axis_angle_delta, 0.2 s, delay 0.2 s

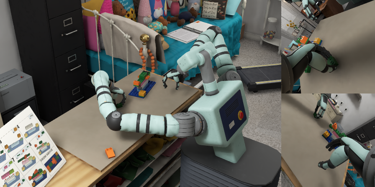R 401 -60 95, -1 0 -100, 97 25 -1, 50, tips 13 8 104, 20 70 105, 5 71 105. L 586 169 33, 0 1 -100, 34 94 1, 28, tips 13 -18 105, 20 -59 105, 6 -59 106. Base. Camera -489 1369 1092, 52 -67 -53, -79 -61 -1

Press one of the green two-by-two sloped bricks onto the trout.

right rotation: 1.00 0.00 0.01 0.1; gripper: 5.0; thumb: 0.0 0.0 0.0; index: 0.0 0.0 0.1
left position: 0.0 0.0 -0.4; gripper: 1.2; thumb: 0.1 -1.4 -0.4; index: -0.1 0.8 -0.2; middle: 0.0 0.6 -0.3
base: 0.0 0.0 0.0
